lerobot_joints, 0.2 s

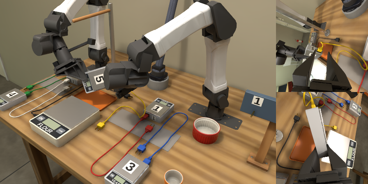R joints 6 -6 124 54 54 63, 292 -144 120, 7 60 -79, 79 45 41, 25. L joints 31 11 105 56 31 26, 236 13 163, -38 -77 -52, -5 57 -82, 37. Camera 818 483 576, -68 -49 -55, -59 81 0
{"right_j1.pos": 5.5, "right_j2.pos": -6.4, "right_j3.pos": 123.6, "right_j4.pos": 53.6, "right_j5.pos": 53.6, "right_j6.pos": 62.8, "right_grip.pos": 33, "left_j1.pos": 30.9, "left_j2.pos": 10.8, "left_j3.pos": 104.6, "left_j4.pos": 56.4, "left_j5.pos": 31.4, "left_j6.pos": 26.5, "left_grip.pos": 49}

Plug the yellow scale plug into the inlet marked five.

{"right_j1.pos": 5.1, "right_j2.pos": -15.7, "right_j3.pos": 129.4, "right_j4.pos": 50.2, "right_j5.pos": 58.8, "right_j6.pos": 70.8, "right_grip.pos": 20, "left_j1.pos": 23.5, "left_j2.pos": 6.7, "left_j3.pos": 105.6, "left_j4.pos": 58.3, "left_j5.pos": 34.8, "left_j6.pos": 24.6, "left_grip.pos": 49}
